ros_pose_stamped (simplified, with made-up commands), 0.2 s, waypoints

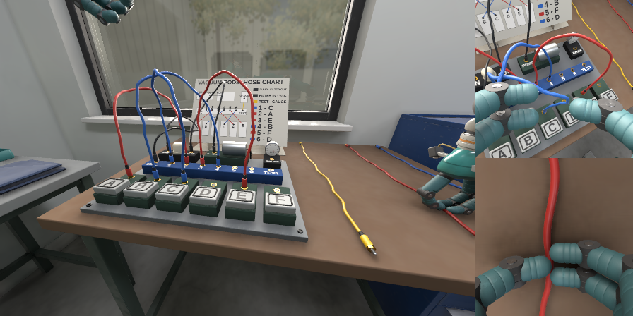R 488 -470 -1, -1 1 -100, -10 -100 -1, 0, tips 0 -11 129, 12 5 130, -12 4 130. L 520 174 364, 50 -50 -71, -62 -78 12, 25, tips 0 22 129, 12 -20 131, -12 -20 131. Base. Head 0 23. Camera 201 0 251, 92 0 -39, 0 -100 0
right_pose: {position: {x: 0.4884, y: -0.4698, z: -0.0012}, orientation: {x: -0.999, y: 0.049, z: 0.007, w: 0.005}}
right_gripper: {position: 0.0000}
right_thumb: {thumb_x: 0.0000, thumb_y: -0.0108, thumb_z: 0.1291}
right_index: {index_x: 0.0115, index_y: 0.0049, index_z: 0.1299}
right_middle: {middle_x: -0.0115, middle_y: 0.0042, middle_z: 0.1302}
left_pose: {position: {x: 0.5202, y: 0.1737, z: 0.3641}, orientation: {x: 0.879, y: -0.283, z: 0.341, w: 0.176}}
left_gripper: {position: 0.0248}
left_thumb: {thumb_x: 0.0000, thumb_y: 0.0216, thumb_z: 0.1294}
left_index: {index_x: 0.0115, index_y: -0.0205, index_z: 0.1305}
left_middle: {middle_x: -0.0115, middle_y: -0.0200, middle_z: 0.1305}
base: {forward: 0.0000, left: 0.0000, turn_left: 0.000}
head: {pan: 0.000, tilt: 0.403}

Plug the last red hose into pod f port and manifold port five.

right_pose: {position: {x: 0.4884, y: -0.4698, z: 0.0118}, orientation: {x: -0.999, y: 0.049, z: 0.008, w: 0.005}}
right_gripper: {position: 0.0003}
right_thumb: {thumb_x: 0.0000, thumb_y: -0.0044, thumb_z: 0.1255}
right_index: {index_x: 0.0115, index_y: 0.0001, index_z: 0.1274}
right_middle: {middle_x: -0.0115, middle_y: -0.0008, middle_z: 0.1276}
left_pose: {position: {x: 0.5172, y: 0.1214, z: 0.3646}, orientation: {x: 0.885, y: -0.301, z: 0.293, w: 0.199}}
left_gripper: {position: 0.0253}
left_thumb: {thumb_x: 0.0000, thumb_y: 0.0219, thumb_z: 0.1294}
left_index: {index_x: 0.0115, index_y: -0.0209, index_z: 0.1304}
left_middle: {middle_x: -0.0115, middle_y: -0.0194, middle_z: 0.1301}
base: {forward: 0.0000, left: -0.0001, turn_left: 0.000}
